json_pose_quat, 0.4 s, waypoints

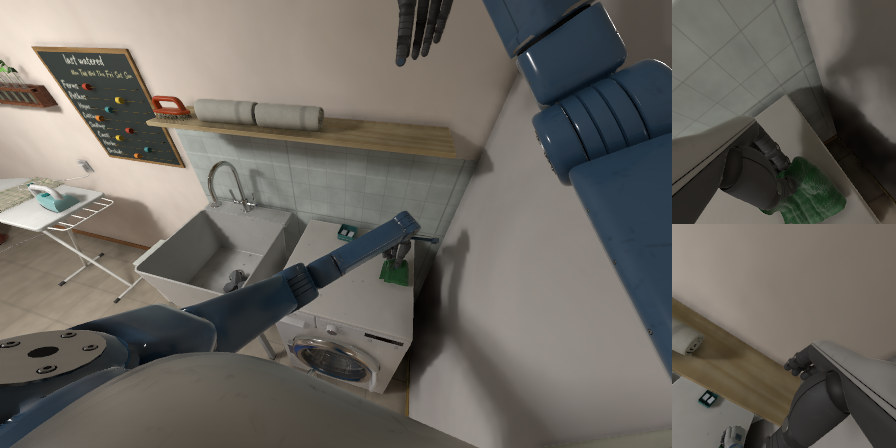R 828 101 816, 0 0 -100, 100 0 0, 136, tips 21 -16 175, 30 148 177, 6 149 178, -18 150 173, -40 147 146. L 835 -10 71, -24 -2 -97, -96 -11 24, 2, tips 21 -51 177, 29 -75 179, 5 -73 178, -17 -71 172, -39 -73 155. Camera 141 29 869, 70 26 -67, 34 -94 0
{"right": {"position": [0.828, 0.101, 0.816], "rotation": [0.000, 0.707, 0.707, -0.001], "gripper": 0.136, "thumb": [0.021, -0.016, 0.175], "index": [0.030, 0.148, 0.177], "middle": [0.006, 0.149, 0.178], "ring": [-0.018, 0.150, 0.173], "little": [-0.040, 0.147, 0.146]}, "left": {"position": [0.835, -0.010, 0.071], "rotation": [0.088, 0.741, -0.661, -0.086], "gripper": 0.002, "thumb": [0.021, -0.051, 0.177], "index": [0.029, -0.075, 0.179], "middle": [0.005, -0.073, 0.178], "ring": [-0.017, -0.071, 0.172], "little": [-0.039, -0.073, 0.155]}}

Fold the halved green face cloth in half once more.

{"right": {"position": [0.828, 0.100, 0.816]}, "left": {"position": [0.803, -0.006, 0.114], "rotation": [0.051, 0.744, -0.664, -0.053], "gripper": 0.000, "thumb": [0.025, -0.088, 0.162], "index": [0.028, -0.053, 0.170], "middle": [0.006, -0.063, 0.173], "ring": [-0.017, -0.070, 0.172]}}
